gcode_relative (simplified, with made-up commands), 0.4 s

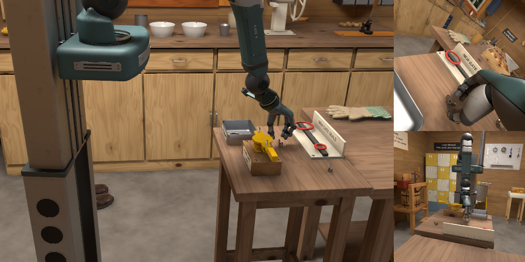R 573 240 46, -1 0 -100, 92 40 -1, 29, tips 15 25 124, 22 69 125, 4 69 125. Base. Camera 309 -1074 667, -1 91 -42, 100 2 3

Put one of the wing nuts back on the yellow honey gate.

G91 G1 X5.0 Y4.2 Z-5.8 A0.0 B-0.2 C0.3 S29.3
